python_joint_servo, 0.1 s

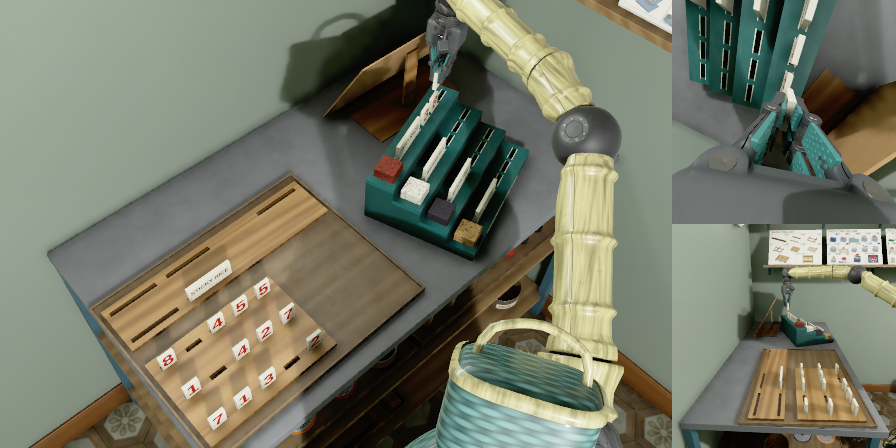R joints 127 37 32 47 -46 -88 55, 932 -590 229, 0 2 -100, 87 49 0, 8. Torso joints 499. Base. Camera -47 294 1337, 52 -31 -80, -52 -85 0
arm.servo_j([2.220, 0.644, 0.565, 0.817, -0.806, -1.537, 0.964])
arm.gripper.move(0.008)
torso.move(0.499)
base.move(0.000, 0.000, 0.000)

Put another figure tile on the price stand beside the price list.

arm.servo_j([2.168, 0.635, 0.568, 0.730, -0.807, -1.536, 0.902])
arm.gripper.move(0.000)
